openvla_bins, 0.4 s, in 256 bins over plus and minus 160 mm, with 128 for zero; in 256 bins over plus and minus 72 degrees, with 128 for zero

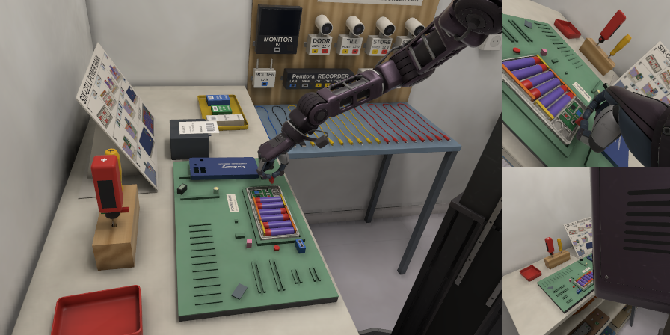R 48 27 946, -7 84 54, -95 12 -30, 0, tips 15 30 90, 16 45 92, 6 37 54, -8 35 49, -18 35 44. Base. Camera 603, 7 -83 -55

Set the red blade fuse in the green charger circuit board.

125 144 125 128 135 133 0 128 128 128 128 128 128 128 128 128 128 128 128 128 128 128 128 128 128
